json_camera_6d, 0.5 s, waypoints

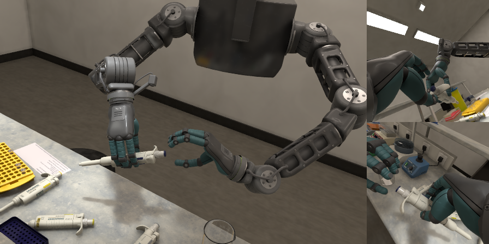R -121 89 824, 18 87 45, -8 47 -88, 28, tips 15 27 124, 22 69 125, 4 69 125, -12 69 122. L -16 71 812, -98 14 17, 20 87 45, 54, tips 15 -12 124, 21 -81 126, 4 -81 125, -12 -82 122. Base. Camera 650, 9 -87 -48
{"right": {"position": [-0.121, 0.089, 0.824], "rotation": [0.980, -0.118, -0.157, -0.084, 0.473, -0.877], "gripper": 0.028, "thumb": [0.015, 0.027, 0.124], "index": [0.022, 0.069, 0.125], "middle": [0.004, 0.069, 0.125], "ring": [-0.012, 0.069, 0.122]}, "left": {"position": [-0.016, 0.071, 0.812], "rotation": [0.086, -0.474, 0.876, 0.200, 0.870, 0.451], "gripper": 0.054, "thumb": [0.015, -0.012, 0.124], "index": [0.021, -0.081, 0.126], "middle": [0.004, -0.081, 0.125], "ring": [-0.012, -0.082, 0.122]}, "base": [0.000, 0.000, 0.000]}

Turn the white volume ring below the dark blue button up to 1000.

{"right": {"position": [-0.122, 0.089, 0.824], "rotation": [0.981, -0.119, -0.156, -0.082, 0.473, -0.877], "gripper": 0.013, "thumb": [0.015, 0.058, 0.112], "index": [0.021, 0.051, 0.119], "middle": [0.004, 0.060, 0.122], "ring": [-0.013, 0.064, 0.120]}, "left": {"position": [-0.048, 0.080, 0.818], "rotation": [0.110, -0.474, 0.874, 0.219, 0.869, 0.444], "gripper": 0.039, "thumb": [0.015, -0.019, 0.124], "index": [0.021, -0.074, 0.126], "middle": [0.004, -0.074, 0.125], "ring": [-0.012, -0.075, 0.122]}, "base": [0.000, 0.000, 0.000]}
